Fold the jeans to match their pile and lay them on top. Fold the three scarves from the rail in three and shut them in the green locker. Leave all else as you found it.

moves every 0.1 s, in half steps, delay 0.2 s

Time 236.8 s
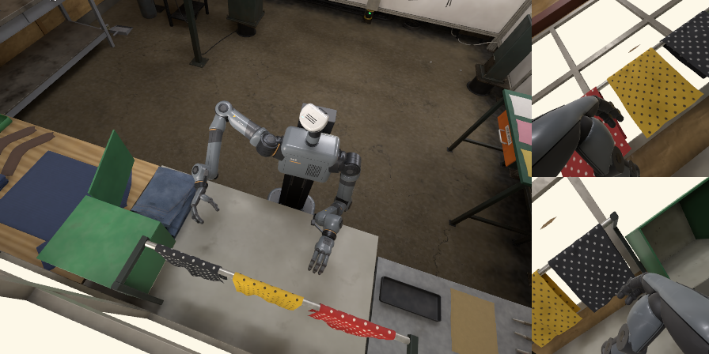C559 R443787370565529430427500432072t516502623i528591624m506591624r483591621e455757504 L562795315464557426525582551072t517497623i528409625m506409625r483409621e627846416

L502500501 B500500477
R503500499 B500500486
L504500499 B500500494
hold
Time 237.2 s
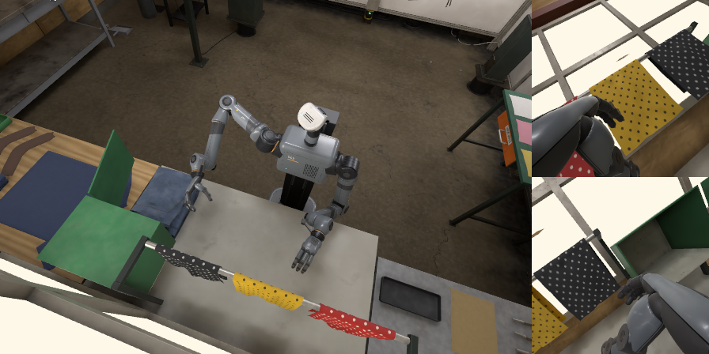C559 R435787382558529424421500439072t516502623i528591624m506591624r483591621e459757515 L548795316457557430530582549072t517497623i528409625m506409625r483409621e621846411

hold
hold
hold
hold
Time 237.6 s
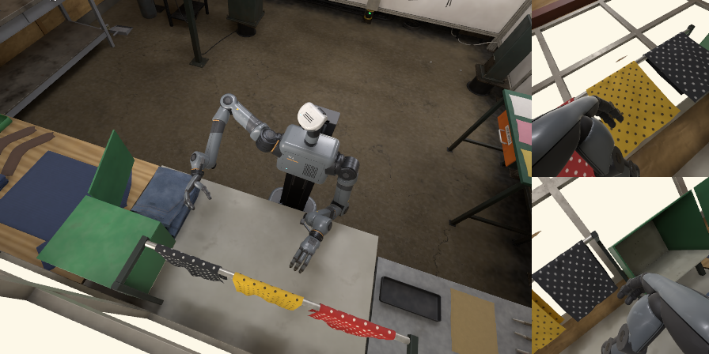C559 R434787384557529423420500440072t516502623i528591624m506591624r483591621e459757516 L546795317456557431531582548072t517497623i528409625m506409625r483409621e621846410

R501502498501500503500
R503510491506498508500
R508520482513496517500
R510532470522494530500
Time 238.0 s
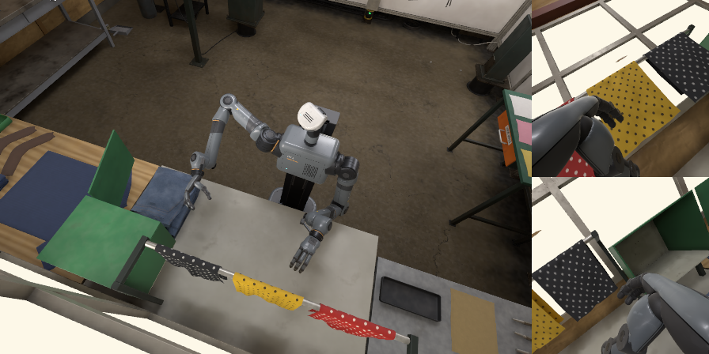C559 R434788384557531424420499440072t516502623i528591624m506591624r483591621e459757516 L546795317456557431531582548072t517497623i528409625m506409625r483409621e621846410

R513540460525494540500
R516546453526492549500
R519548443525490557500e463488439
R522546434519488563500e459494426
